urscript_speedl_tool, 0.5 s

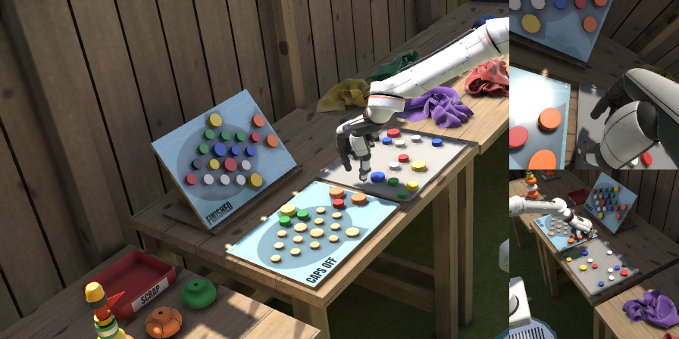R 144 882 1547, -2 100 1, -45 -1 89, 28, tips 21 32 176, 22 101 178, 9 61 105, -14 58 94, -31 56 84. Base. Camera 1764, -8 47 88, 99 16 0

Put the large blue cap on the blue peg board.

speedl(in_tool([-0.124, 0.000, 0.030, 0.01, -0.01, 0.48]), a=5)
rq_move(203)
set_thumb([0.000, 0.000, 0.000])
set_index([0.000, 0.000, 0.000])
set_middle([0.000, 0.000, 0.000])
set_ring([0.000, 0.000, 0.000])
set_little([0.000, 0.000, 0.000])
set_base([0.000, 0.000, 0.000])
